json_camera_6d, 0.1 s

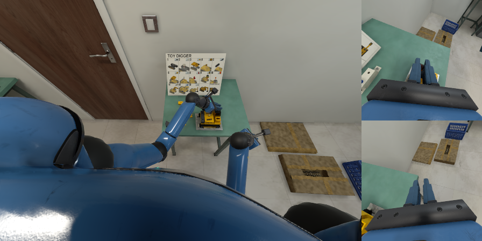R 401 95 663, 70 5 72, 41 79 -45, 13. L 240 -82 760, 80 12 58, 22 84 -49, 12. Base. Camera 761, 0 -49 -87
{"right": {"position": [0.401, 0.095, 0.663], "rotation": [0.587, -0.611, -0.531, 0.413, 0.791, -0.452], "gripper": 0.013}, "left": {"position": [0.240, -0.082, 0.760], "rotation": [0.554, -0.522, -0.649, 0.224, 0.844, -0.487], "gripper": 0.012}, "base": [0.000, 0.000, 0.000]}

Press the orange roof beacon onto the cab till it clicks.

{"right": {"position": [0.401, 0.095, 0.663], "rotation": [0.587, -0.611, -0.531, 0.413, 0.791, -0.452], "gripper": 0.013}, "left": {"position": [0.241, -0.082, 0.760], "rotation": [0.554, -0.522, -0.649, 0.225, 0.844, -0.487], "gripper": 0.000}, "base": [0.000, 0.000, 0.000]}
